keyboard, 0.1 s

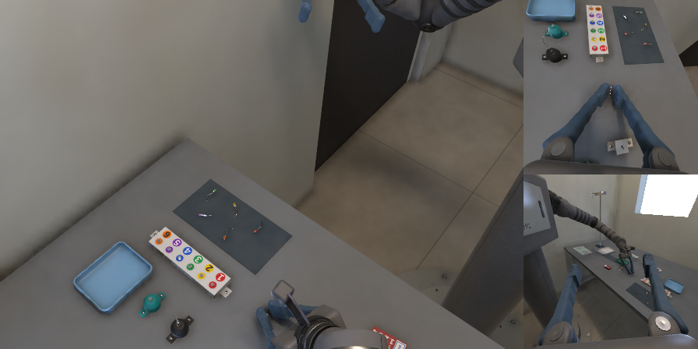R 139 515 785, 11 7 -99, -96 -23 -12, 124. L 10 810 364, -41 71 58, 82 0 58, 8. Camera 831, 0 77 64, 100 1 0

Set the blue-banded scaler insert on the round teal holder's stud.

L> f1
